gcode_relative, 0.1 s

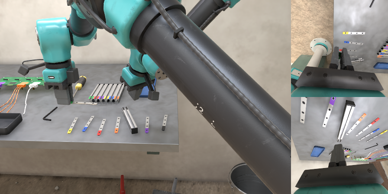R 706 51 106, 42 0 -91, -1 100 -1, 0. L 760 256 130, 0 -1 -100, 68 -73 0, 9. Camera 38 476 463, 74 -52 -42, -59 -81 -4

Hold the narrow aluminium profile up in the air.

T1 G91 G1 X-0.1 Y0.6 Z0.2
T2 G91 G1 X-0.1 Y0.2 Z0.0 A0.0 B0.0 C0.0 S0.0
